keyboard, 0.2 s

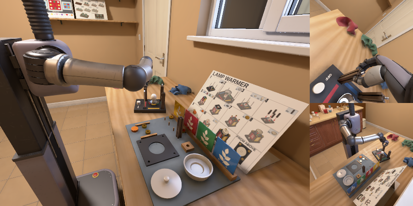R -55 335 863, -1 100 1, 2 -1 100, 15, tips 12 25 105, 20 53 105, 5 53 105, -9 36 47. Base. Camera 458, 1 47 88, 100 -2 0

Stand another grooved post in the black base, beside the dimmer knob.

> r1 x1 thumb -2 -15 4 index 1 7 2 middle 1 7 3
